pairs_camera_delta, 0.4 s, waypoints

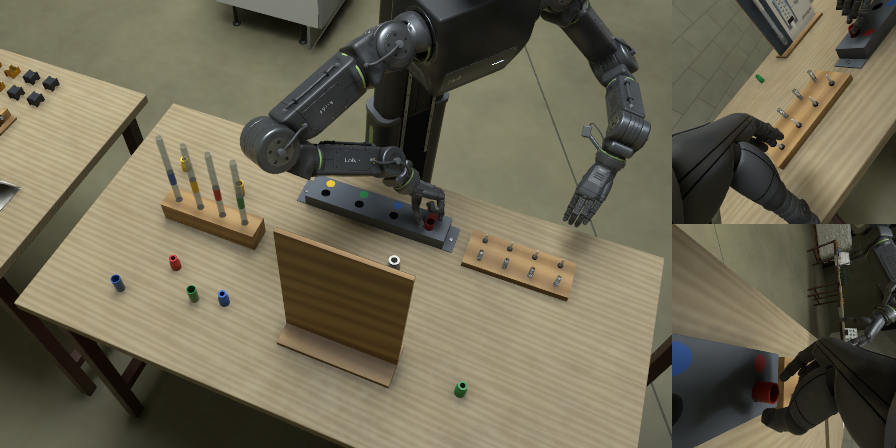R 225 -11 1500, 17 89 42, 93 -28 23, 22, tips 13 15 105, 13 63 105, 6 37 57, -8 34 50, -19 34 45. L 560 -44 1467, 0 57 82, 61 -65 46, 81, tips 13 10 103, 18 -89 104, 3 -90 105, -11 -90 102, -24 -88 86. Base. Camera 1287, 0 -57 -82

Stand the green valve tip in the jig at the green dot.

R: position x=-1 y=+102 z=-59 rotation rx=-0.3 ry=+14.7 rz=+21.1 grip=+3 thumb thumb_x=+0 thumb_y=-1 thumb_z=+0 index index_x=+0 index_y=+2 index_z=+0 middle middle_x=+0 middle_y=+0 middle_z=+5 ring ring_x=+0 ring_y=+0 ring_z=+5 little little_x=+1 little_y=-1 little_z=+6 | L: position x=+0 y=+0 z=+0 rotation rx=+0.0 ry=+0.0 rz=+0.0 | base forward=+0 left=+0 turn_left=+0.0
